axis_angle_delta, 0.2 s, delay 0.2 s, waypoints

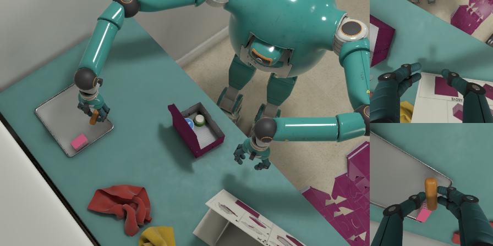R 576 -479 76, 6 3 -100, -13 99 2, 19, tips 0 -18 145, 12 18 146, -12 18 146. L 528 95 133, 9 -1 -100, 7 100 0, 40, tips 0 29 145, 12 -28 147, -12 -28 146. Base. Camera 1135 68 1624, -39 -14 -91, -42 91 4

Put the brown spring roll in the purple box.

right position: -7.9 5.6 1.7; rotation: -0.16 0.01 -0.99 16.3; gripper: 0.5; thumb: 0.0 0.6 -0.2; index: 0.0 -0.5 -0.2; middle: 0.0 -0.5 -0.2
left position: -0.1 0.0 0.0; rotation: 0.25 0.96 0.11 0.5; thumb: 0.0 0.0 0.0; index: 0.0 0.0 0.0; middle: 0.0 0.0 0.0
base: 0.0 0.0 0.0
